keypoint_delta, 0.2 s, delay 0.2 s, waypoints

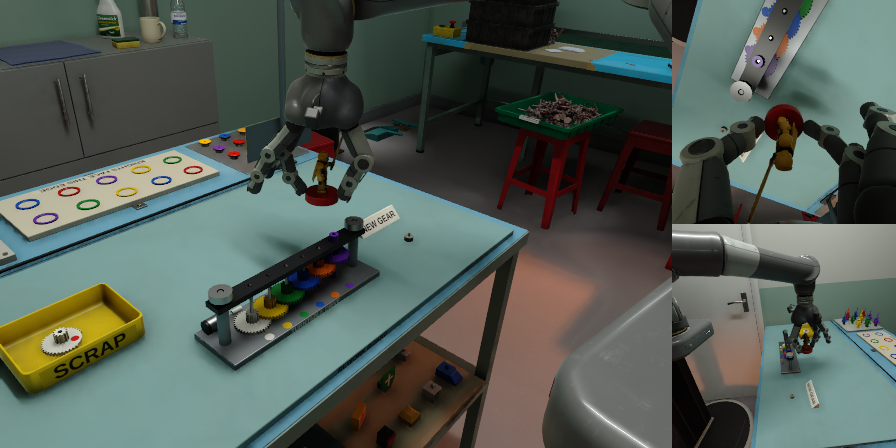R -13 353 763, -2 100 1, -98 -2 22, 48, tips 0 -37 176, 30 101 173, 0 35 178, -30 101 173. Base. Camera 493, 1 49 87, 100 -3 0

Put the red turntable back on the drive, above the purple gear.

R519500425477499481527501519t500506499i500499500m500491498r500499500 B500500500
